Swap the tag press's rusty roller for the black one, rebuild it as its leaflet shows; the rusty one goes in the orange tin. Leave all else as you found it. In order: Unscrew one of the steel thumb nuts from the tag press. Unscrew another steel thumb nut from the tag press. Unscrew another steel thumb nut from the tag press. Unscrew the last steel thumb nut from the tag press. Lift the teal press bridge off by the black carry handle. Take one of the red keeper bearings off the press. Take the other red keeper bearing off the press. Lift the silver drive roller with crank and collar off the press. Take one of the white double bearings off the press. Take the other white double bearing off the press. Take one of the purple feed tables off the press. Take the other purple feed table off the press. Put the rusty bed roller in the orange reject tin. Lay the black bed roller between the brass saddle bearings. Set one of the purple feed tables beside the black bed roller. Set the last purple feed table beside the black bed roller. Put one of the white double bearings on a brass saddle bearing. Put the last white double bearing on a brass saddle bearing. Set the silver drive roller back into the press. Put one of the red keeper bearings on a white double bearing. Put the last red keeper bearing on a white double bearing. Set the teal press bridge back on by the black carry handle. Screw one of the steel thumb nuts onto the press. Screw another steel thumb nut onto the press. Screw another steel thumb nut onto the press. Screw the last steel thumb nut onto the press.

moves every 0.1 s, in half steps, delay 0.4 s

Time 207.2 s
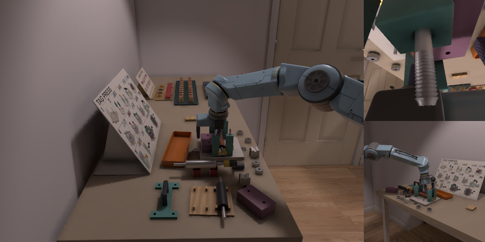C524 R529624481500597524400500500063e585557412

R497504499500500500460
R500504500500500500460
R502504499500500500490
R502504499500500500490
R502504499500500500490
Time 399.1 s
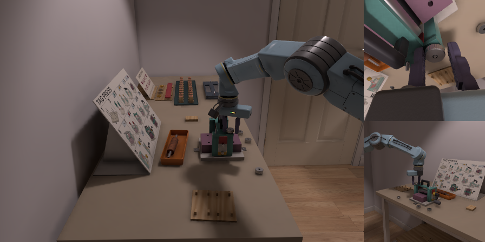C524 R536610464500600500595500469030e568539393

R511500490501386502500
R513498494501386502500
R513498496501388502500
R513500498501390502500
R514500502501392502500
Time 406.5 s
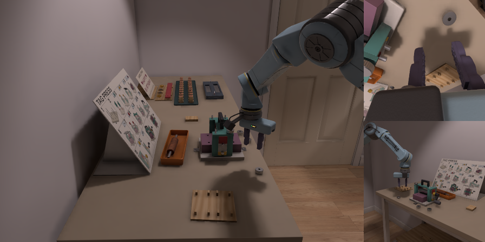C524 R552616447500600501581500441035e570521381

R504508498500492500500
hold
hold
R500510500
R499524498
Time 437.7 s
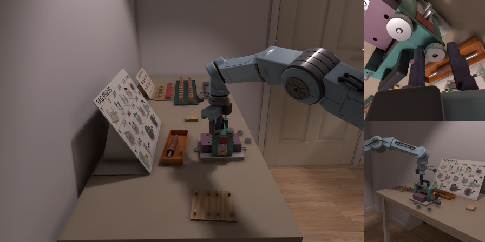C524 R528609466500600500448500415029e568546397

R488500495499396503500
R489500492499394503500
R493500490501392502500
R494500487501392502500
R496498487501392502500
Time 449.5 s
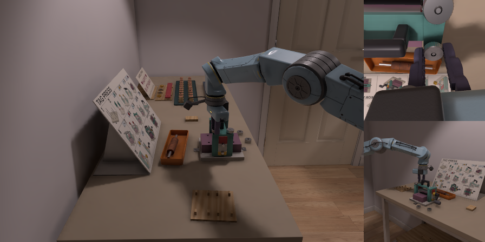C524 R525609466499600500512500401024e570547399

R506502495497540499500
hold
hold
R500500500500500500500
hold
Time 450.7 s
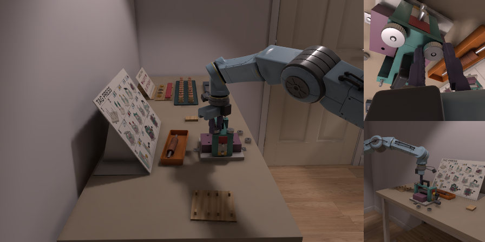C524 R528609465500600500422500437024e568544395

R497500504500464500500
R495500509499424503500
R493500508501402502500
R492500506500398500500
R487500502500396500500
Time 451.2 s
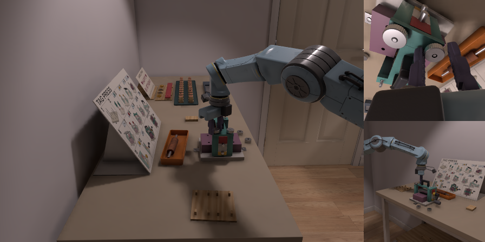C524 R528609465500600500424500435030e568544396

R489502501501396502500
R488500497501398502500
R488498495500396500500
R490500494500394500500
R492500493501394502500
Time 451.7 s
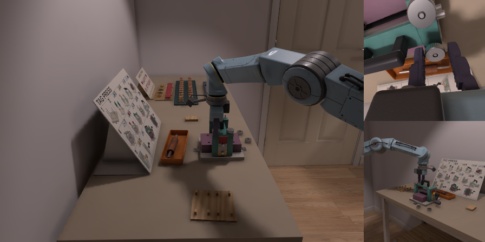C524 R526609467500600500499500400030e570547399

R492500488501394502500
R496500487500392500500
R498500487500390500500
R500500487501390502500
R505498487501390502500
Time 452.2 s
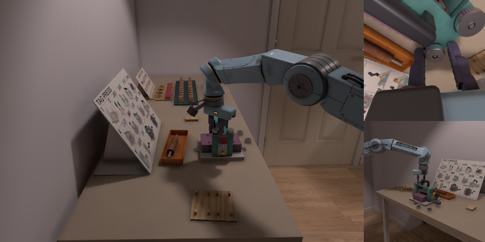C524 R523610465500600500583500444030e571548401

R507498488501388502500
R509500491500388500500
R512498492500394500500
R513498494501394502500
R513500496501394502500
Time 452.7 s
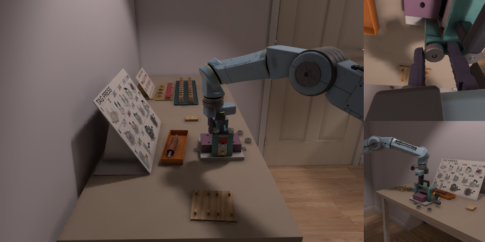C524 R523610462500600500591500542030e574543401

R511500499501394502500
R512500503501396502500
R513500505501398502500
R512500505500398500500
R508500507498400501500e520514519
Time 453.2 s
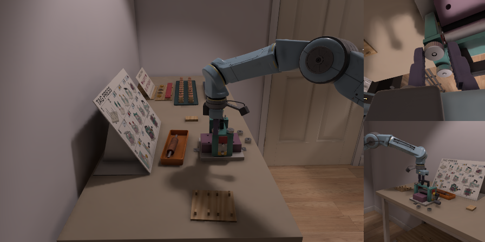C524 R526609460500600500520500598030e580538402

R505500511499400503500e529522528
R504500513501404502470e532528529
R502500508501434502500e522524523
R499500503500478500500
R498500496499530498500e488494490
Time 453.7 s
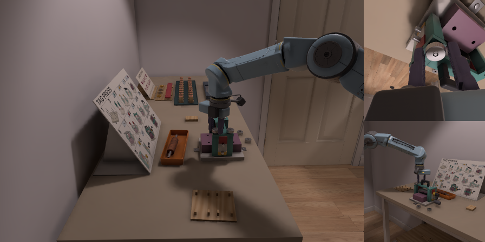C524 R529609461501600500429500571030e585539406

R496502493499574498500e470478475
R494502492499596498500e468478471
R494502492499604498500
R493502495501604497500
R492502497500604496500
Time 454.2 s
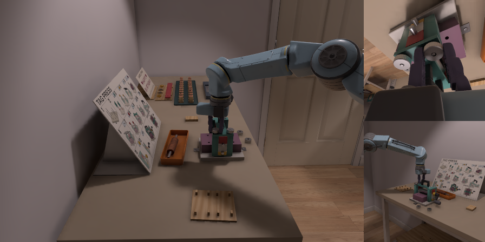C524 R529609462500600500405500530024e588542410

R490502498498604496500
R489502501499606498500
R490502503499608498500
R490502507498608496500
R491502509498608496500
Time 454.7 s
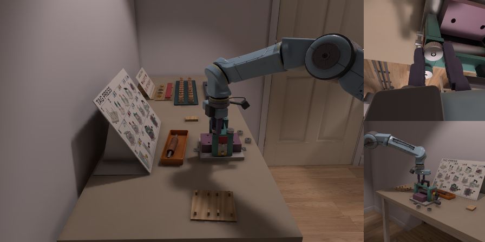C524 R527609460500600500468500595024e582538404

R494502510499608498500
R495502512499608498500
R497502512499606498500
R500502513499610498500
R503504514499606498500
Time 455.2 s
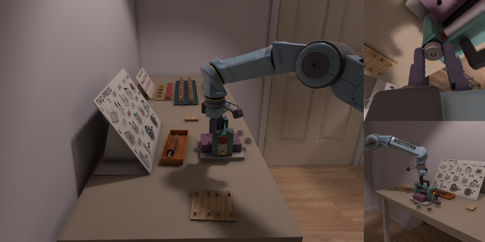C524 R524609461500600500563500578024e576541401

R506504513501608497500
R508504512501608497500
R510504511498606496500
R512504510498608496500
R514504506498606496500
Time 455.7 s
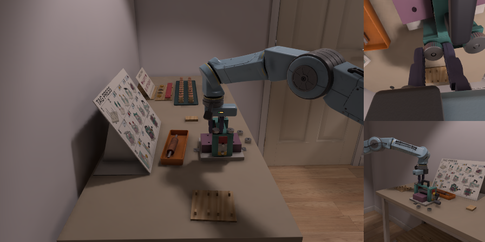C524 R523609463500600500599500487024e572545400

R513504505498608496500
R514504502498608496500
R515504499498608496500
R514504497498608496500
R513504494498608496500e495488489
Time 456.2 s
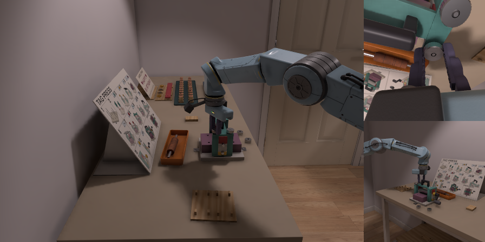C524 R524609466499600500541500409024e570547399

R510504493499602498500e494486487
R506504495499562498500
R504504498499522498500
hold
R502504499
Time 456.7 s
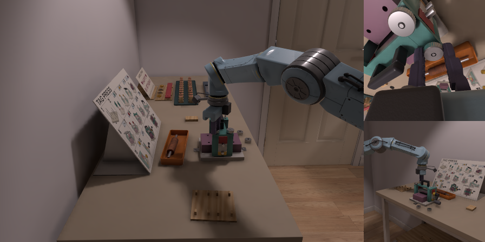C524 R527609466500600500444500417024e568545397

R502504499499500498510
R502504499499500498506
R502502499
hold
R498498501500492500500
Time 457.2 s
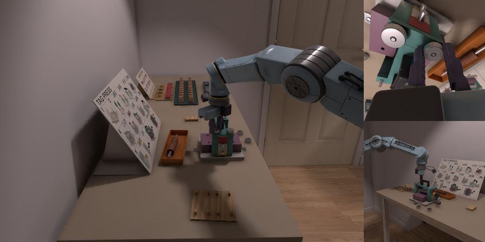C524 R528609465500600500423500436024e568544395

R495500504499456503500
R495500509499416503500
R493500508501398502500
R489500505501396502500
R487500502500396500500
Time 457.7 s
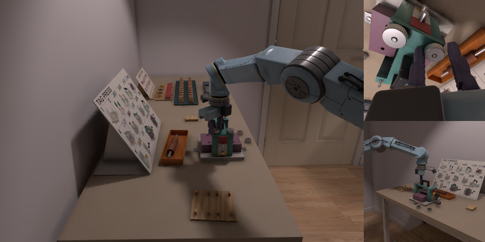C524 R528610465500600500427500432030e568544396

R489502501500398500500
R488502497501396502500
R488498495501396502500
R491498491500396500500
R493500490500394500500
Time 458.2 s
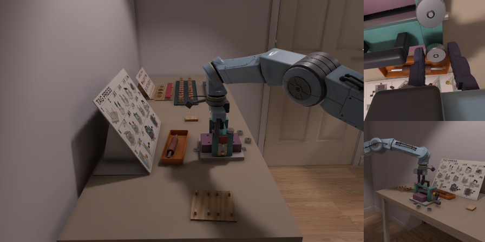C524 R526610467500600500513500401030e570548400

R494500487501392502500
R496500487499390503500
R497500486501390502500
R501500488500394500500
R505498487500392500500
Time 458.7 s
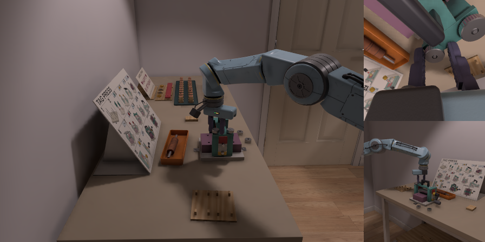C524 R523610465500600500590500457030e571548401

R507500488501392502500
R508500489501392502500
R510498493501392502500
R511500495501390502500
R514498497501390502500
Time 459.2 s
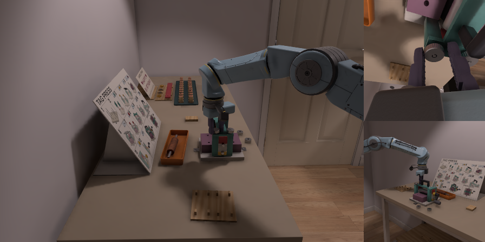C524 R523610462500600500588500547030e574543401

R513498500501394502500
R512500503501396502500
R512500505500396500500
R511500508500398500500
R509502509499398503500
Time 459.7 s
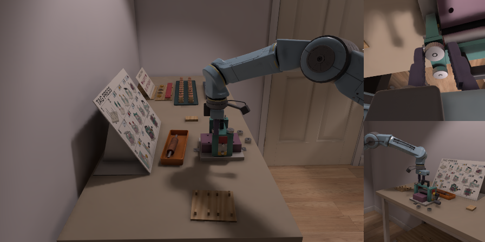C524 R526610460500600500506500600030e580538403

R505500511499408503470
R501498506501442502500
R498500501500486500500
R496502495500540500500
R494502492499582498500
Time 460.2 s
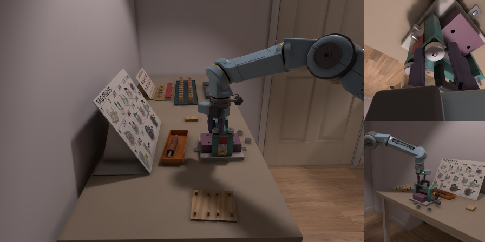C524 R529610462500600500415500553030e585539406

R492502493499598498500
R490502494499600498500
R489502496499604498500
R488502499499606498500
R487502502498606496500
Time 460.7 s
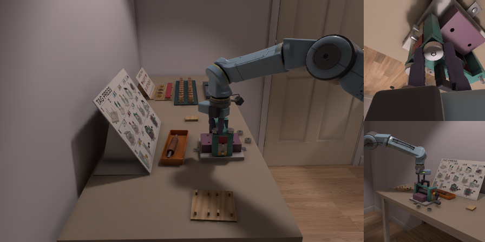C524 R528610461500600500430500571024e584539406

R488502503498608496500
R490502507499606498500
R491502509499608498500
R492502511499608498500
R495502513499608498500
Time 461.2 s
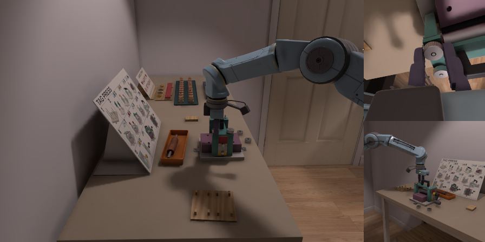C524 R526610460500600500511500599024e579538402

R498504514499606498500
R501504515499608498500
R503504514501610497500
R505504515501606497500
R509504513499608498500
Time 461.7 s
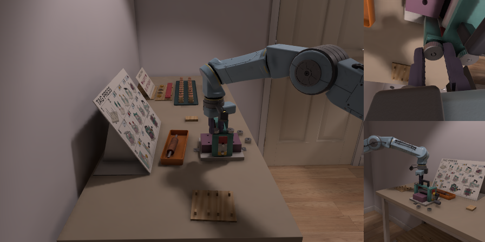C524 R523609462500600500594500535024e574542400

R511504513499606498500
R512504510498590496500
R512504505498572496500
R511504504500562496500
R511504504500560496500
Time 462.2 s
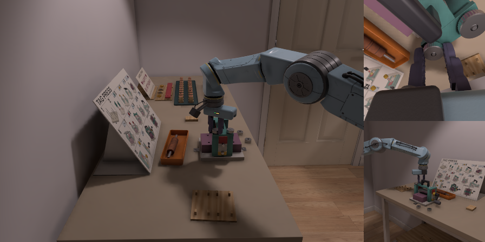C524 R523609465499600500579501439024e571546399

R512504501499560498500
R512504501499560498500
R512504501499558498500
R511504499499560498500
R510504497498558496500
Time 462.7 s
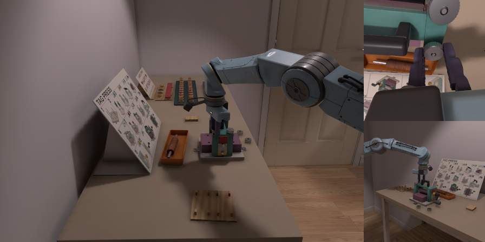C524 R525610466500600500531500405024e569548399

R510504497496558497500
R510504497497560499500
R509504496499558498500
R508504494499560498500
R508504494499558498500
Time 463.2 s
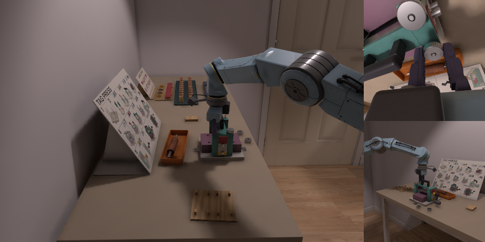C524 R526609466500600501475501403024e568546397

R506504495499538498500
R503504496499516498500
hold
hold
R500500500500500500500
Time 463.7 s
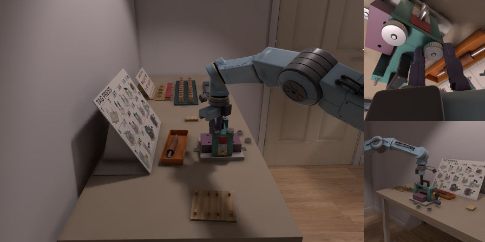C524 R528610465500600501425500433024e566545395

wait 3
R500500500500500500510
R502502499500500500506
hold
R502502499
R501500502499490498500
R498500505500452500500
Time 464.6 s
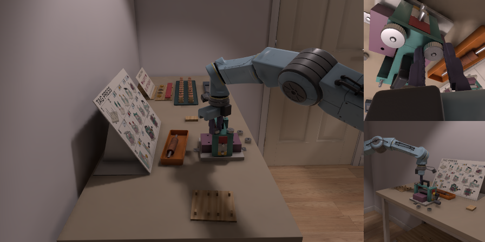C524 R528610465500600501423500436027e566545394

R495500507498414501500
R491500509499398503500
R489502505501396502500
R489500501501398502500
R488498499500396500500
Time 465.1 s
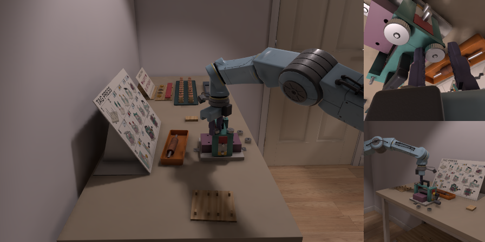C524 R528610466500600500441500420030e566545395

R489500496500398500500
R490500494501406502470
R495498494501444502500
R501500497500488500500
R504500498499524498500
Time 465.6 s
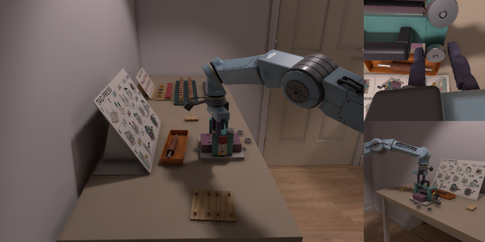C524 R525610467500600500534500406030e569549399

R505500502499550498500
R507500501499560498500
R507500501499560498500
R506500499499558498500
R506500499499560498500
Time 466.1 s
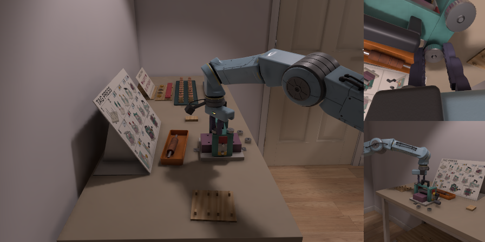C524 R525610466500600500553500415024e570548399

R506500499499560498500
R506500499497560499500
R505500497497558499500
R504500498500556500500
R498500501500486500500
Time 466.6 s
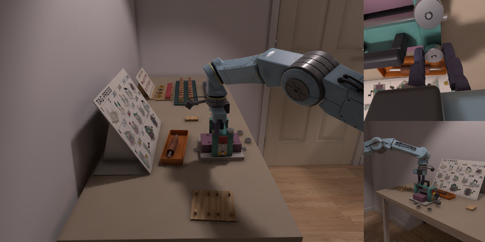C524 R526610466500600501505501400024e569547398

hold
hold
hold
hold
R500500500500498500510
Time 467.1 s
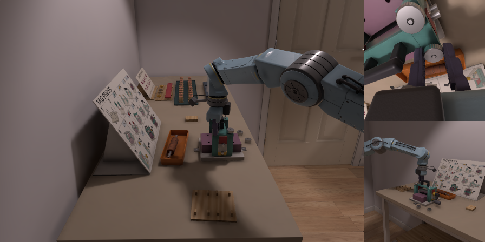C524 R527610466500600500477500403024e568547397

R500500500500498500507
hold
hold
hold
hold
hold
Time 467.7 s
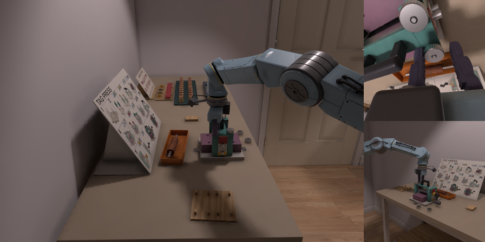C524 R527610466501600500478500402034e568547397

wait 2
R501498502
R502496504
R502486504
R501476502
R500464500
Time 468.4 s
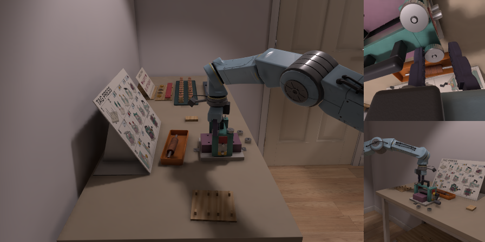C524 R527610466501600500478500402031e568547397

R501458502499502503504
R511454517501508506500
R524456535503516510500
R542470559507530519500
R557486581510542526500
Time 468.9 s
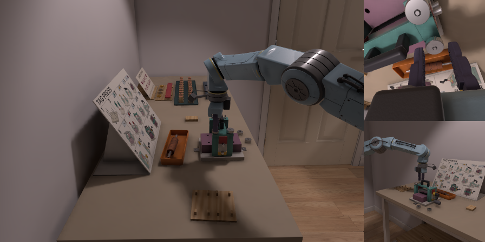C524 R527605467500600500478500402031e569546397

R564502589513546527500
R563514592516546528500
R562528590518544527500
R561540588520544523500
R558554583520542519500
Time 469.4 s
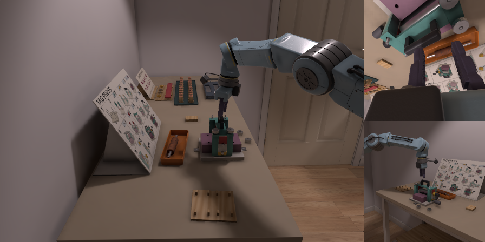C524 R536596479487599506458500409035e577541402

R552564575520538517500
R545582565518532514500
R536592551516524510500
R521588530512516505500
R511568513
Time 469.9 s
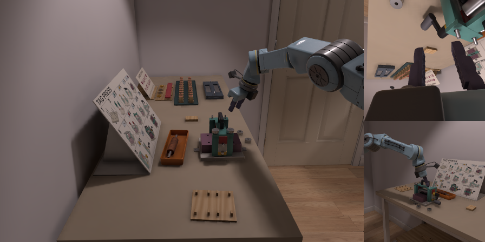C524 R552604502473591530425500434035e588543410

R502540504
hold
hold
hold
R502512499500502500500
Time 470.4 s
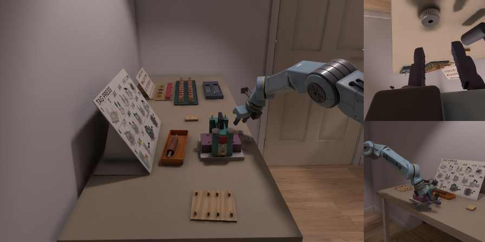C524 R560623514473585545414500449035e591556415

R504524498
R503536496
R501538497
R496528497
R495512498
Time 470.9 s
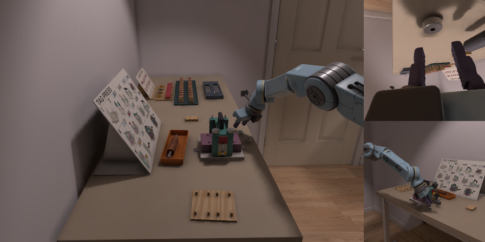C524 R560627514473585546414500450035e591557416

R495504498
hold
hold
R500500500500500500465
hold
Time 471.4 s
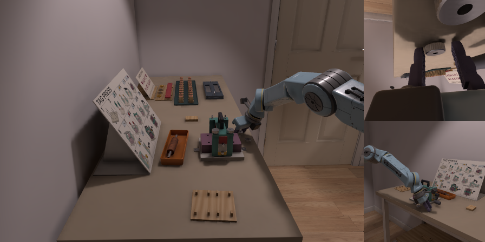C524 R560635513473585546413500450035e590561416

hold
hold
hold
hold
hold
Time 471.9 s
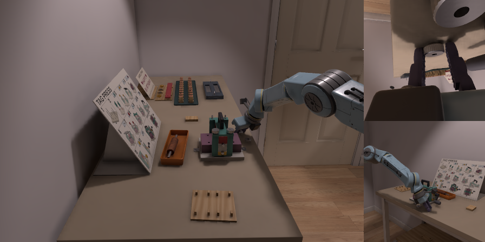C524 R559635513473585546413500450025e590562416

hold
R500490500
R499474498
R494444496
R486414494500496500500
R469400486500488500500
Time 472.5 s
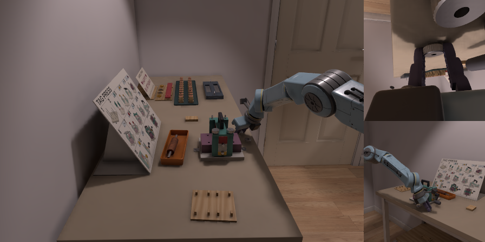C524 R560635513473585546413500450024e590562416

R451404477500480500500
R431420467500472500500
R415436459500468500500
R405456455500464500500
R404474453500464500500
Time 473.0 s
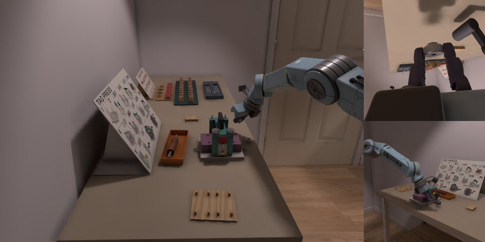C524 R556618511471585545416500446024e589551413

R424492464500472500500
R448504476498480501500
R474508488498488501500
hold
R502498499501500502500
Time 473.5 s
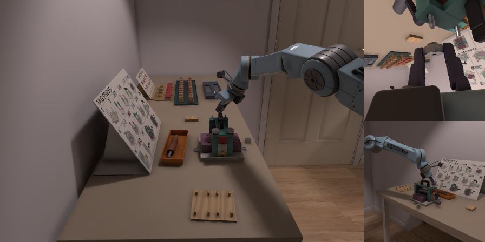C524 R534603501460585535435500424024e583546408

hold
hold
hold
R500502500
R500506500
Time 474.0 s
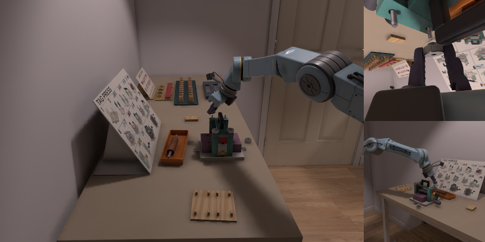C524 R527603497456585530443500418024e582548408

R500508500
R500510500
R500512500
R500512500
R500512500
R500510500
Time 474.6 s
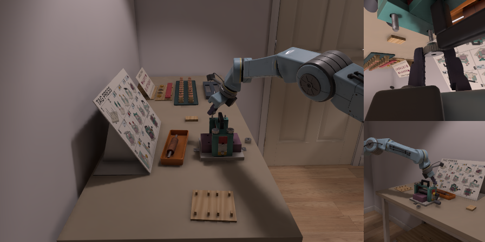C524 R527604497456585530443500418024e582549408

R500506500
hold
hold
R502500499499520498500
R504502498499540498500
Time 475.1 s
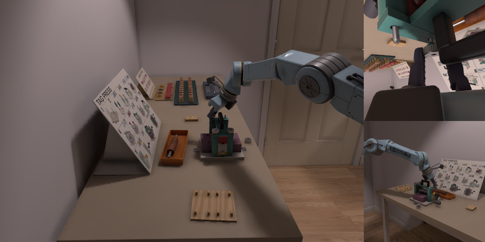C524 R527607497456585530443500418024e582550409

R504500498502546499500
R504500498500540500510
R502500499500508500504
R499498498500476500500
R503498492500476500500
